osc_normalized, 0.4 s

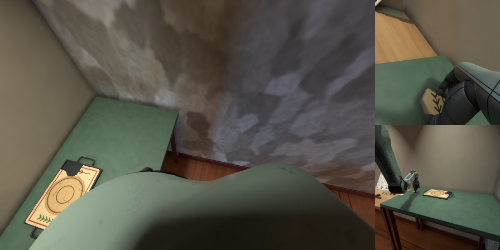R 337 548 20, 0 0 -100, 38 93 0, 30, tips 20 22 148, 20 89 150, 8 53 86, -14 48 76. Base. Camera 84 -42 849, 41 -33 -85, -62 -78 0

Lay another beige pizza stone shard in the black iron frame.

[0.000, 0.000, 0.008, 0.000, 0.000, 0.000, 0.74, -0.003, 0.019, 0.002, -0.002, -0.012, 0.002, 0.000, 0.001, -0.036, 0.000, 0.007, -0.030, 0.000, 0.000, 0.000]
